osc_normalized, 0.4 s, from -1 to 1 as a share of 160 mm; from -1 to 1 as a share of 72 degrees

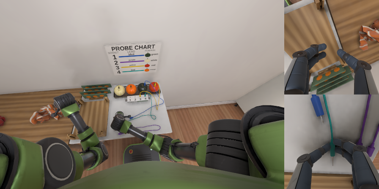R 365 145 876, 3 4 -100, -99 -11 -3, 6, tips 0 -10 144, 12 12 145, -12 13 146. L 419 493 1044, 0 20 -98, 45 88 18, 26, tips 0 22 145, 12 -21 147, -12 -21 147. Base. Camera 101 -5 1701, 54 -5 -84, -10 -100 0

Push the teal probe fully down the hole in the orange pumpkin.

[0.006, -0.003, 0.062, 0.010, -0.020, 0.006, 1.00, 0.000, -0.003, 0.006, 0.000, 0.000, 0.000, 0.000, 0.000, 0.000, 0.000, 0.000, 0.000, 0.000, 0.000, 0.000, 0.59, 0.000, 0.000, 0.000, 0.000, 0.000, 0.000, 0.000, 0.000, 0.000, 0.000, 0.000, 0.000]
